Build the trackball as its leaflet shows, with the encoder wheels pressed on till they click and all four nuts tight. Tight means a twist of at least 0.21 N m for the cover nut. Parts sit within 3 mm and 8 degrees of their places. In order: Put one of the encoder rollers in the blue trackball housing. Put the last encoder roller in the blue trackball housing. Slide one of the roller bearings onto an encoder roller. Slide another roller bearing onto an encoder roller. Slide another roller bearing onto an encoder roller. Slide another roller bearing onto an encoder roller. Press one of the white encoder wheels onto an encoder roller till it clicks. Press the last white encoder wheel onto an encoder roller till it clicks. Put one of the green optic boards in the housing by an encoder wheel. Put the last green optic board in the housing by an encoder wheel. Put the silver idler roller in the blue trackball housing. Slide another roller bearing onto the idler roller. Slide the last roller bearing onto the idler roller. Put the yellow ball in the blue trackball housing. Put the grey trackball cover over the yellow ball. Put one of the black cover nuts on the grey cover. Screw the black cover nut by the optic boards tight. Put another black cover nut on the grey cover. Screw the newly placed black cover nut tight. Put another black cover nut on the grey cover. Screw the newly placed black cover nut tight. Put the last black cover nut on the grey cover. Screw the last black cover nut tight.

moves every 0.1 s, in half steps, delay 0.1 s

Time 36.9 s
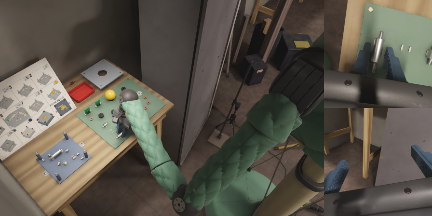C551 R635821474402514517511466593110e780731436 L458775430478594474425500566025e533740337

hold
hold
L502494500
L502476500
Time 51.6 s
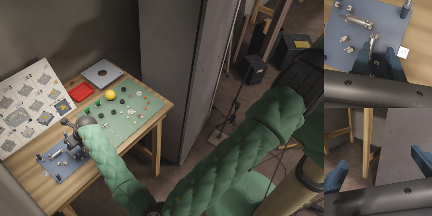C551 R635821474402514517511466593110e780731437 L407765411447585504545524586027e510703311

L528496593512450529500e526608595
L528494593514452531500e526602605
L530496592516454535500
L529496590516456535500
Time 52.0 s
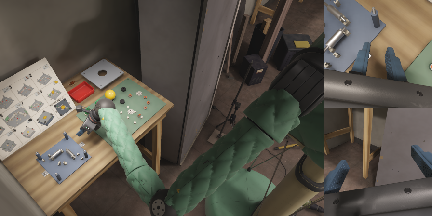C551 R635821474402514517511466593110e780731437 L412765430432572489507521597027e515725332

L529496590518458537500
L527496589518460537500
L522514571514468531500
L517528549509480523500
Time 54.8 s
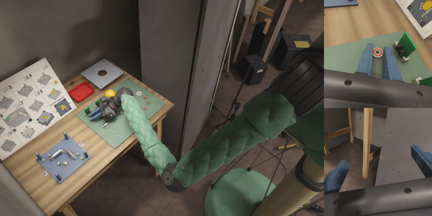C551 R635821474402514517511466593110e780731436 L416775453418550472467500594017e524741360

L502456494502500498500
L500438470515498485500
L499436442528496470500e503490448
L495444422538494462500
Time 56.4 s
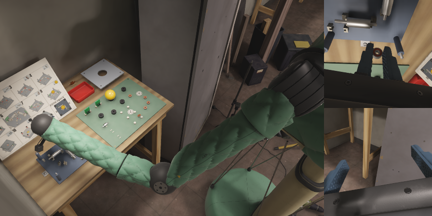C551 R635821474402514517511466593110e780731437 L398762410517594530429490569017e507725356

L477508483509494475500
L481526485507496480500
L487542489505496486500
L496530494
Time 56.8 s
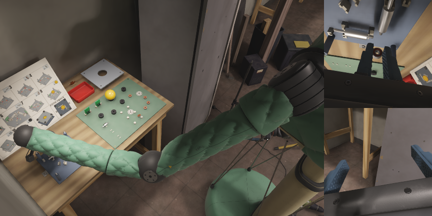C551 R635821474402514517511466593110e780731436 L393767407532587537425499566017e499718363

hold
L504496500
hold
hold
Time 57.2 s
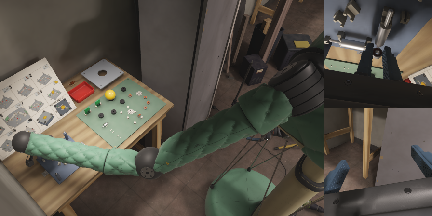C551 R635821474402514517511466593110e780731436 L392770407533587538425500566017e499718363

hold
L502504500
L504510500498500500500
L504510500
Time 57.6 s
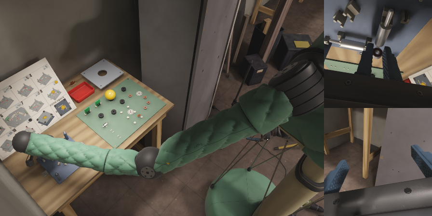C551 R635821474402514517511466593110e780731436 L392772407533587538425500566017e498718363

L504504500
L500500496
L496496492500500502500
L493494490
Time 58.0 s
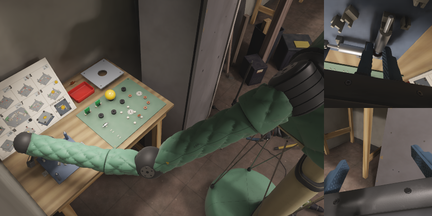C551 R635821474402514517511466593110e780731436 L392773406533587537425501566017e498717364

L495494490
L498496494
hold
hold
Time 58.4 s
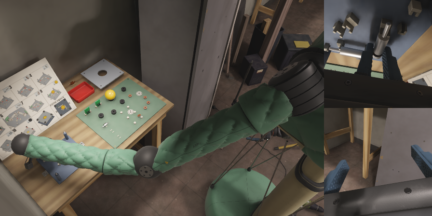C551 R635821474402514517511466593110e780731436 L391773405533587537425500566017e497716364

hold
L502494500500500500510
L502494500500500500505
hold
hold
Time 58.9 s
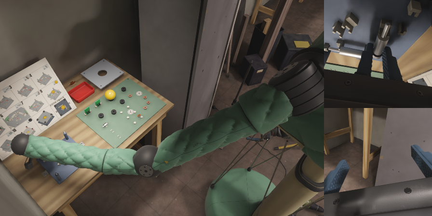C551 R635821474402514517511466593110e780731436 L391773405533587537425500566022e497716364

L502488498
L498476492
L493460488
L493448486
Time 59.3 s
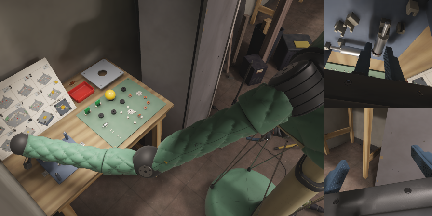C551 R635821474402514517511466593110e780731436 L390771404533587537425500566022e497715363

L512456501498504508505e510514501
L546478525493512520500e552562493
L575496548490516529500
L587498555490520533500
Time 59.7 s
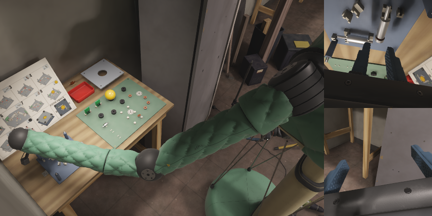C551 R635821474402514517511466593110e780731436 L394764406526591533428495570027e505725359

L594498558490522535500
L594500556488522535500
L594502560486522535500e570550468
L592500559484524533500e562540472
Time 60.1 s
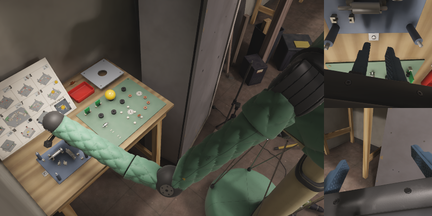C551 R635821474402514517511466593110e780731436 L413764418505597522443485581027e522738350

L592498559484524531500e552528471
L592498559482524531500e544520469
L592498559480522531500e534516472
L590496557480522529500e525510478
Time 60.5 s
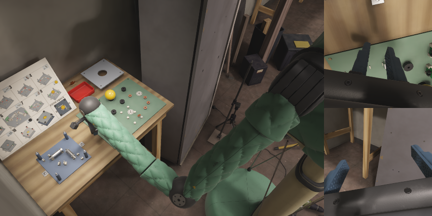C551 R635821474402514517511466593110e780731436 L430764429486598511459484590027e531742345

L589496555478522527500e517506485
L592494557476522528500e510502493
L592496559474522528500e504502500
L590494557473520526500e497500510
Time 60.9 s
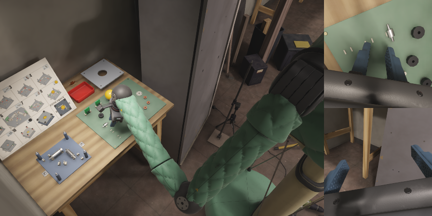C551 R635821474402514517511466593110e780731436 L452764443463593497479496598027e535744341

L590494557471520524500e491502521
L592494557469520524500e498510534
L583498553471518522500e507518542
L569516542477514517500e510516535
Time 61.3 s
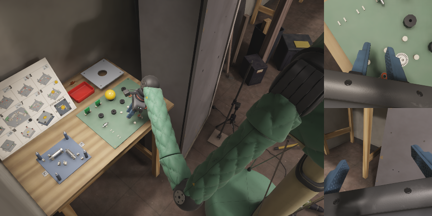C551 R635821474402514517511466593110e780731436 L468763454447584485492512599027e534745345

L550528529485508511500
L525518513492504506500
L508504504
hold
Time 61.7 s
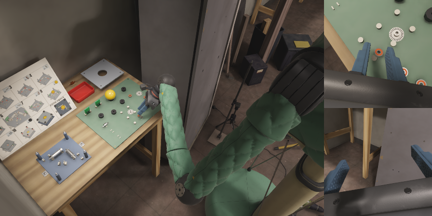C551 R635821474402514516511466593110e780731436 L479767460438576479497524597027e536747350

hold
L494516498500500500500
L488534499498500502500
L492528498
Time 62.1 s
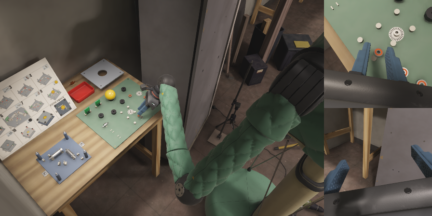C551 R635821474402514517511466593110e780731436 L478770460438576479497524597027e536747350

L498510500
L500502500
L502500500
hold
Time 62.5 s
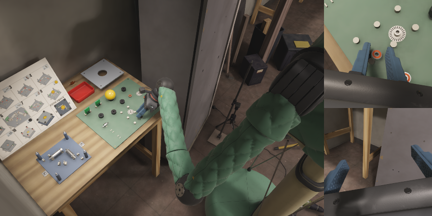C551 R635821474402514517511466593110e780731436 L477774460438575479497525597027e536747350

L502498500500500500473
hold
hold
hold
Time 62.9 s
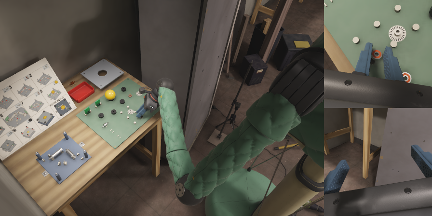C551 R635821474402514517511466593110e780731436 L477774460438575479497525597018e536747350

hold
hold
L502474498
L498456496502498502500
L477454483516484503500
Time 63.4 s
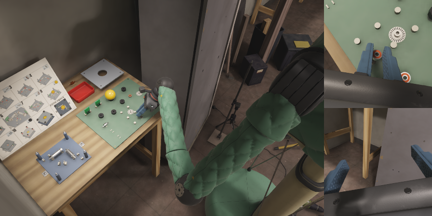C551 R635821474402514517511466593110e780731436 L476769460438575479497524597018e535746350

L456466467532468506500e525512486
L441478457543460507500e541518484
L439490456545458507500
L435496454545456507500
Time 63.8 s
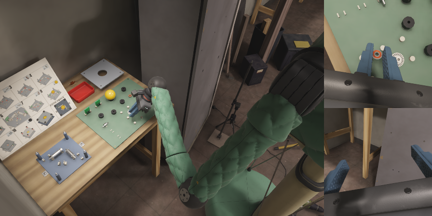C551 R635821474402514517511466593110e780731436 L465765452440578484470496595018e542749347

L435498454545454507500
L435496454544454505500
L435494456544454505500e545526519
L437496456544454503500e542526528
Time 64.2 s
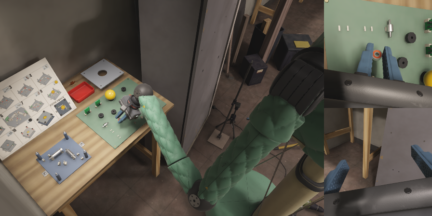C551 R635821474402514517511466593110e780731436 L450765442441580491442466574018e551754348

L437498454544454503500e538524534
L437494456542454501500e528522540
L435494456542452499500e523520551
L437494456542454499500e517516555
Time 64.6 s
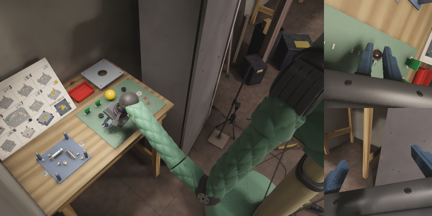C551 R635821474402514517511466593110e780731436 L436765433444582497422448535018e557759356

L437496456542452499500
L437494456542452497500
L437494456540452496500
L435494456542452495500
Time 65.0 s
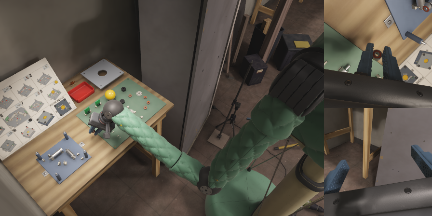C551 R635821474402514517511466593110e780731436 L424765424445584503416445495018e559761366

L437494456542452495500
L437494456540452494500e472492572
L441494457538454492500e466486570
L450494465532460492500e467486556
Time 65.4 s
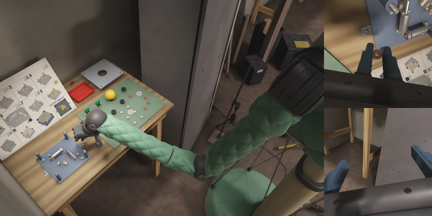C551 R635821474402514517511466593110e780731436 L408765413448585511426461446018e553759383

L462494474524470495500e472486540
L469494476520474497500
L471496478518478497500
L477518481516482497500
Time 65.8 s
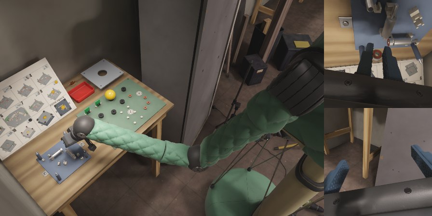C551 R635821474402514517511466593110e780731436 L401765408449585513436473428018e549757389

L483536487512484497500
L494528494
L500506498502498500500
hold
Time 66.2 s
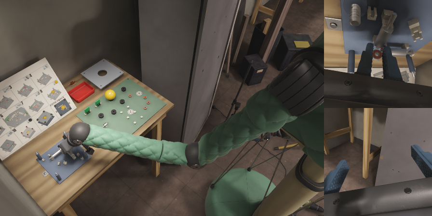C551 R635821474402514517511466593110e780731436 L397771406449585515442479421018e547756392

hold
hold
hold
L500506500
L500512500
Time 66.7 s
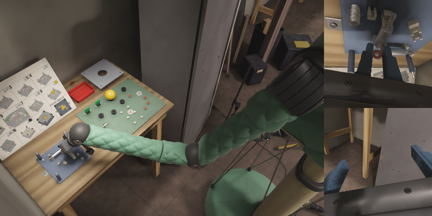C551 R635821474402514517511466593110e780731436 L397771406449585515442480421018e547756392

L502512500
L502506500
L504500498
L506496498500502500500
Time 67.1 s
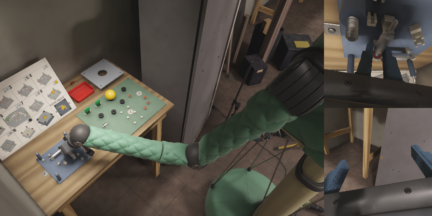C551 R635821474402514517511466593110e780731436 L397774406449585515442480421018e547756392

L508496496500510500500
L508496494500516500500
L508496494500512500500
L508494494
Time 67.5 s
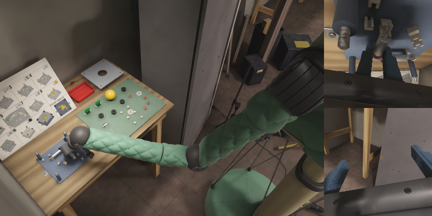C551 R635821474402514517511466593110e780731436 L398774405450585519437480425018e548756388

L506496496500502502500
hold
hold
hold
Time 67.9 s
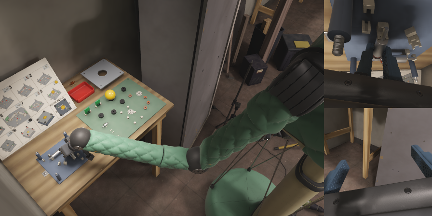C551 R635821474402514517511466593110e780731436 L399774404450584520436479426018e548757387

L502494500500500500510
L502494500500500500505
hold
hold
L508490498e500500508
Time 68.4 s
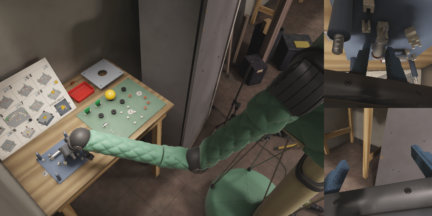C551 R635821474402514517511466593110e780731436 L399774404450584520436480426023e548757387

L514476495
L518460495
L520450493
L518454495e497500482
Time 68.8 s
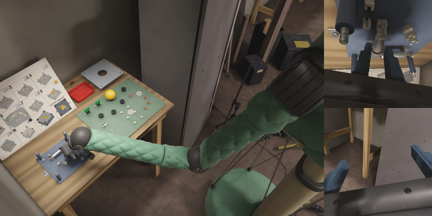C551 R635821474402514517511466593110e780731436 L401770404450584520436480426023e549757388

L510474497e493500454
Le490498430
Le489494422
Le489490422
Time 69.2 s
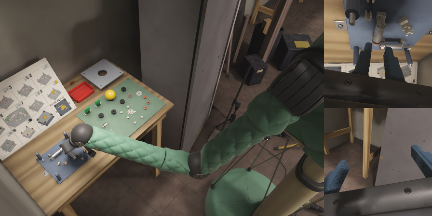C551 R635821474402514517511466593110e780731436 L403764403450584520436479426023e548757375

Le487488421
Le485484421
Le483480423
Le481478425
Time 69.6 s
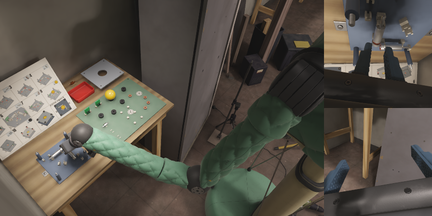C551 R635821474402514517511466593110e780731436 L403764403450585520436479426023e545754358

Le480476427
Le480472427
Le478466431
Le476462431
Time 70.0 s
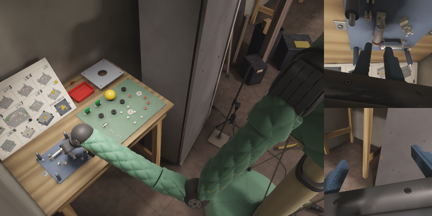C551 R635821474402514517511466593110e780731437 L403764403450584520436479426023e541748343

Le474460433
Le472458436
Le472456438
Le470452440
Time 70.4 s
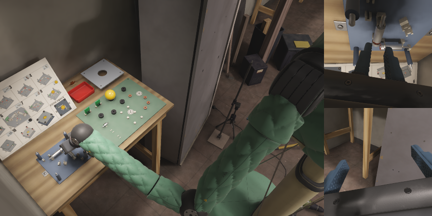C551 R635821474402514517511466593110e780731437 L402764403450584520436479426023e538742332

Le468448442
Le469446446
Le467444450
Le467442452
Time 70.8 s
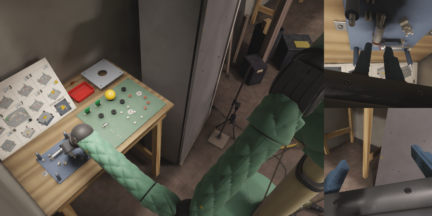C551 R635821474402514517511466593110e780731437 L402764403450584520436479426023e530728316

Le467442456
L504494504502498498504e468444464
L522490529515486489500e488484495
L541484556531472478500
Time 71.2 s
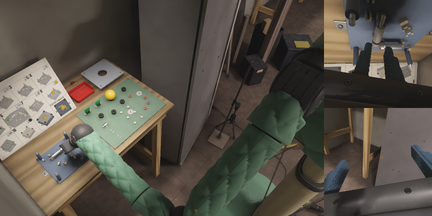C551 R635821474402514517511466593110e780731437 L403764403450585520436480426023e525719310

L552482573540466474500
L553478577542464471500
L550484573540464470500
L551484575538464468500
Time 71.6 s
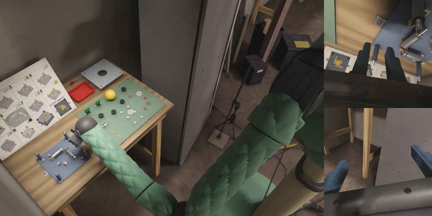C551 R635821474402514517511466593110e780731437 L413761419461586534458516411027e531732322

L550488573536464468500
L553490575536464466500
L553492575534464462500
L553494575534466460500
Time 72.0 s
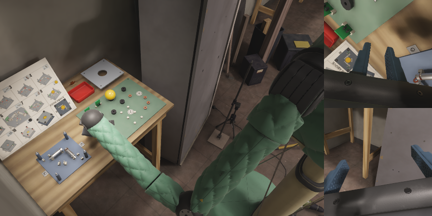C551 R635821474402514517511466593110e780731437 L424759435472583548491548412027e538744337

L550494573532466460500
L552494573529468456500
L552494573525468454500
L552494573525468454500
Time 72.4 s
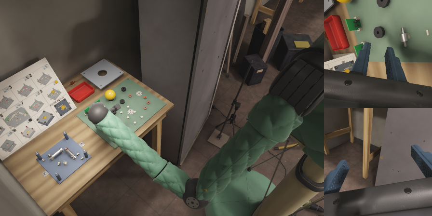C551 R635821474402514517511466593110e780731436 L434759450484578561529562427027e545753354

L553496575525470452500
L550496571523472451500
L552500571519472449500
L552504573517474447500
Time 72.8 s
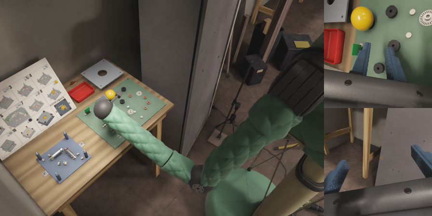C551 R635821474402514517511466593110e780731436 L445759466496570571565556449027e554759373

L552508573517476447500
L552510571515476447500
L552514571513476445500
L550520569513478445500
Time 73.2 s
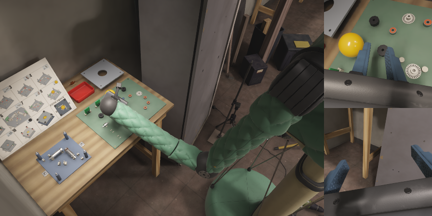C551 R635821474402514517511466593110e780731436 L455761480507561579588533466027e560762386

L541530556511484455500
L531542542508488465500
L515532519503494482500
L508512508
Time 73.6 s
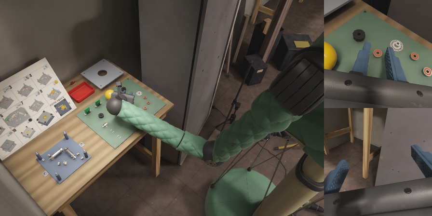C551 R635821474402514517511466593110e780731436 L464769493517550585598501480027e570763400

hold
hold
L500498498
hold
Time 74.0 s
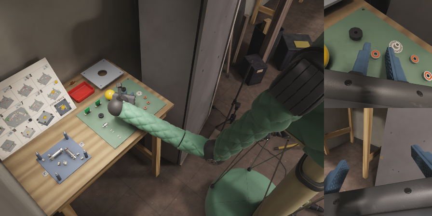C551 R635821474402514517511466593110e780731436 L464769494517550585598500481027e570763401

L500498498
L500498496
L500498496
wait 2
L502516506
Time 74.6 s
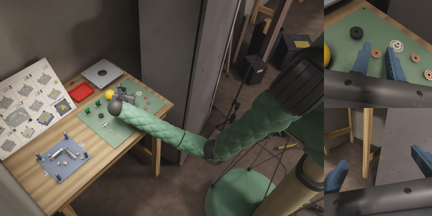C551 R635821474402514517511466593110e780731436 L464770493517550585598500480027e569763400

L505530514
L505526512
L502508504
L502502500
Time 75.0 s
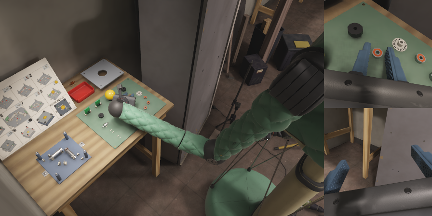C551 R635821474402514517511466593110e780731436 L464775495517550585598500480027e570763401

L502500498500498500473
L502500498
L502500498500500500500
hold
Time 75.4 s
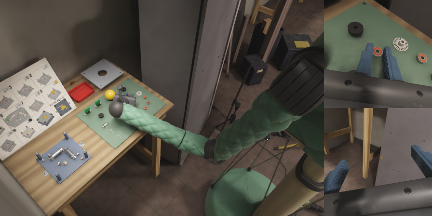C551 R635821474402514517511466593110e780731436 L464775495516550585598500481017e570763401

hold
hold
L502478500
L500458494498500502500
L484444467490500509500
